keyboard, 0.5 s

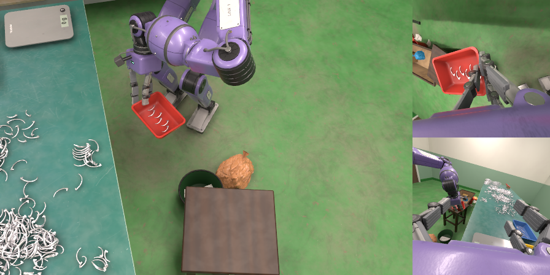R -419 775 1132, 36 7 -93, -93 -2 -37, 128. L -143 1073 813, -3 90 -43, -61 32 72, 6. Camera 1771, 5 85 53, 100 -6 0

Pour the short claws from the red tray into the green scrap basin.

L> d32 f112 s9 q8 j10 x5
